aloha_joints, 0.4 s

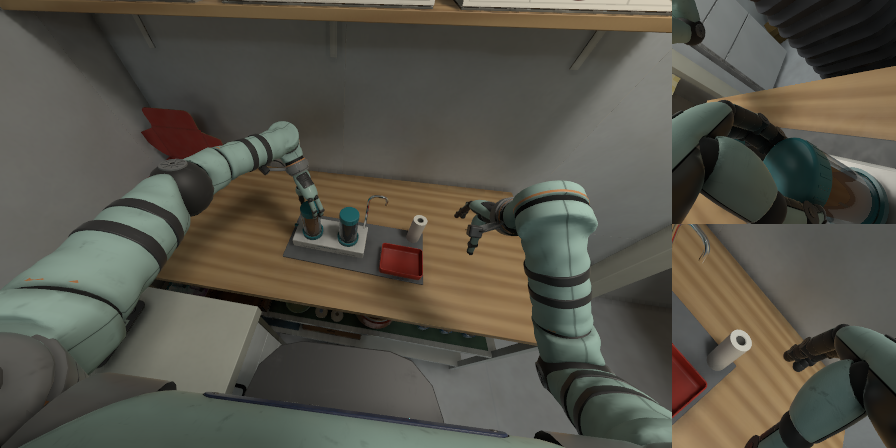R joints 21 29 -2 133 79 -141 81, 414 -250 254, 0 0 -100, 100 0 0, 81, tips 13 -10 103, 18 89 104, 3 90 105. L joints 76 29 -76 41 157 -108 -77, 522 134 164, 0 0 -100, 68 74 0, 50, tips 13 -7 105, 18 -70 106, 3 -70 105. Torso joints 343. Base. Head 6 50. Camera 89 7 666, 61 7 -79, 10 -99 0
[1.320, 0.511, -1.332, 0.708, 2.741, -1.889, -1.341, 0.62, 0.013, -0.007, 0.105, 0.018, -0.070, 0.106, 0.003, -0.070, 0.105, 0.367, 0.504, -0.042, 2.318, 1.382, -2.453, 1.410, 1.00, 0.013, -0.010, 0.103, 0.018, 0.089, 0.104, 0.003, 0.090, 0.105, 0.343, 0.000, 0.000, 0.000, 0.104, 0.873]

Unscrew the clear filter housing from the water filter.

[1.172, 0.680, -1.141, 1.045, 2.444, -1.524, -1.000, 0.43, 0.017, -0.044, 0.095, 0.017, -0.044, 0.100, 0.003, -0.056, 0.102, 0.369, 0.503, -0.042, 2.313, 1.381, -2.451, 1.407, 1.00, 0.013, -0.010, 0.103, 0.018, 0.089, 0.104, 0.003, 0.090, 0.105, 0.343, 0.000, 0.000, 0.000, 0.103, 0.873]
